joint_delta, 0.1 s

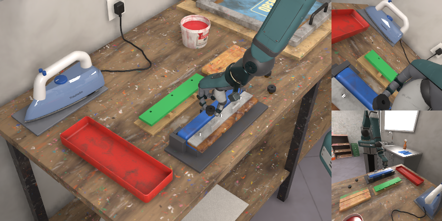R joints -40 41 120 -18 0, 443 341 114, -1 0 -100, 77 64 0, 12, tips 16 27 124, 16 65 125, 6 45 63. Torso joints 778. Base. Camera -442 640 955, 72 -14 -67, -20 -98 -1

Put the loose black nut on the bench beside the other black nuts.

R574506485509497488t501511497i502490497m500500500 B500500500
